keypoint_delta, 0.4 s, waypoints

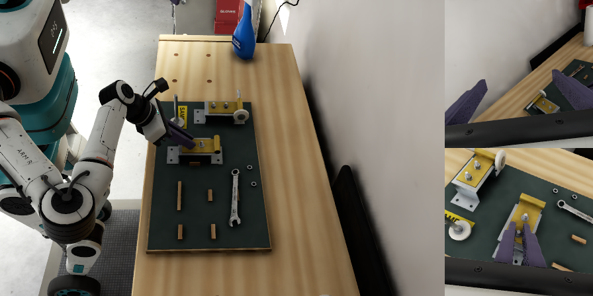R -49 789 700, 60 78 20, 33 0 -95, 14. L -54 491 983, 80 34 -50, -57 15 -81, 128. Base. Camera 1747, 4 76 65, 100 -5 0

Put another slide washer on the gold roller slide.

R500500500495500514505500486 L500500500 B500500500
